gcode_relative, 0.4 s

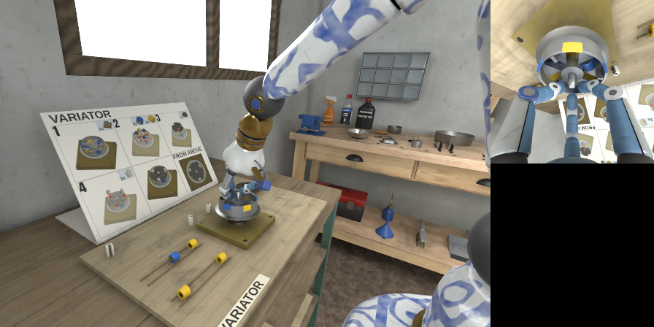R 527 -93 97, 38 -22 -90, 82 53 21, 16, tips 0 -18 146, 16 9 146, -10 6 143. Base. Camera 218 374 356, 49 -81 -32, -85 -53 5

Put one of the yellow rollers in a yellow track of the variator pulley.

G91 G1 X0.1 Y0.0 Z0.8 A0.0 B0.0 C0.0 S21.4
M100 (thumb) 0.0 -0.7 1.1
M100 (index) 1.3 0.0 1.1
M100 (middle) -3.3 2.7 2.1
